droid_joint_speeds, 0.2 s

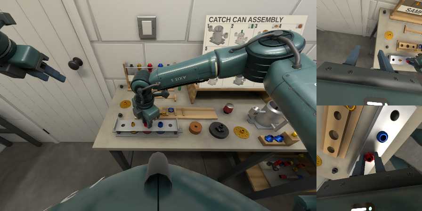R joints 100 4 -110 92 -81 70 133, 408 48 58, 1 0 -100, -75 -66 -1, 25. L joints 77 78 -50 120 -96 91 34, 442 347 263, 49 -4 -87, -10 -100 -1, 50. Torso joints 403. Base. Head 0 46. Camera 110 0 472, 70 0 -72, 0 -100 0

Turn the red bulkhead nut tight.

[0.07, -0.03, -0.07, 0.02, 0.03, -0.06, 1.49, 1.00, 0.00, 0.00, 0.00, 0.00, 0.00, 0.00, 0.00, 0.55, 0.000, 0.000, 0.000, 0.00, 0.00, 0.00]
